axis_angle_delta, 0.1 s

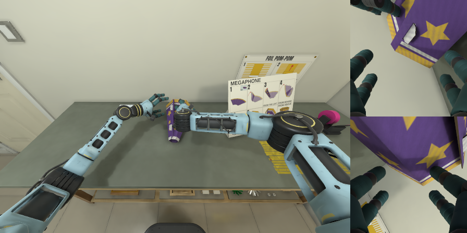R 636 -62 117, 89 -14 -44, 37 78 50, 55, tips 19 -36 131, 19 35 131, -19 37 131, -19 -37 131. L 660 72 121, 62 -74 -26, -9 26 -96, 90, tips 18 53 131, 19 -53 131, -19 -53 131, -19 53 131. Base. Head 0 43. Camera 133 1 523, 73 0 -68, 0 -100 0

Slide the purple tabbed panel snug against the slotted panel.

right position: 0.1 -0.5 -1.0; rotation: -0.78 0.60 -0.15 2.0; gripper: 4.0; thumb: 0.0 0.0 0.0; index: 0.0 -2.4 -0.4; middle: 0.0 0.0 0.0; ring: 0.0 0.0 0.0
left position: 0.1 0.0 -0.1; rotation: 0.16 0.99 0.00 0.1; gripper: 9.0; thumb: 0.0 0.0 0.0; index: 0.0 0.0 0.0; middle: 0.0 0.0 0.0; ring: 0.0 0.0 0.0
base: 0.0 0.0 0.0
